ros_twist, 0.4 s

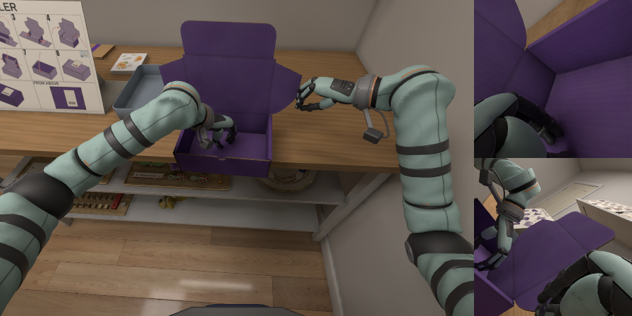R 575 -150 982, 41 38 -83, 35 77 53, 0, tips 13 32 104, 18 44 106, 3 42 105. L 570 34 855, 0 0 -100, -70 72 -1, 18, tips 13 -26 104, 18 -56 105, 4 -57 105. Base. Head 0 40. Camera 185 -1 1285, 61 0 -79, 0 -100 0

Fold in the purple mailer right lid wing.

right_twist: {linear: {x: 0.112, y: -0.025, z: 0.025}, angular: {x: 0.49, y: 0.14, z: -0.40}}
right_gripper: {position: 0.000}
right_thumb: {thumb_x: 0.000, thumb_y: 0.011, thumb_z: 0.000}
right_index: {index_x: 0.000, index_y: -0.007, index_z: -0.002}
right_middle: {middle_x: 0.000, middle_y: 0.000, middle_z: 0.000}
left_twist: {linear: {x: 0.000, y: 0.000, z: 0.000}, angular: {x: 0.00, y: 0.00, z: 0.00}}
left_gripper: {position: 0.024}
left_thumb: {thumb_x: 0.001, thumb_y: 0.010, thumb_z: 0.000}
left_index: {index_x: 0.000, index_y: 0.000, index_z: 0.000}
left_middle: {middle_x: 0.000, middle_y: 0.000, middle_z: 0.000}
cmd_vel: {linear: {x: 0.000, y: 0.000}, angular: {z: 0.000}}
head: {pan: 0.00, tilt: 0.00}
